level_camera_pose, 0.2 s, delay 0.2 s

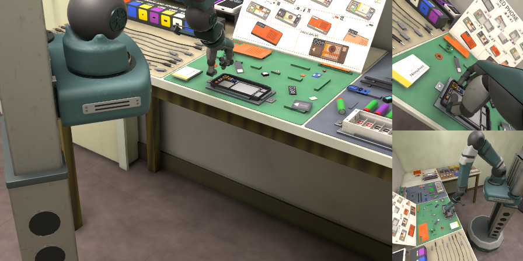R 66 728 1523, -2 100 3, 61 -2 79, 15, tips 17 26 107, 17 68 108, 7 43 72. Base. Camera 767, 0 51 86, 100 0 0
R516682631498600503561498579015t500500500i500500500m500500500 B500500500

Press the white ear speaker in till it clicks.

R513679625492599491558512581033t498488503i499512503m500500502
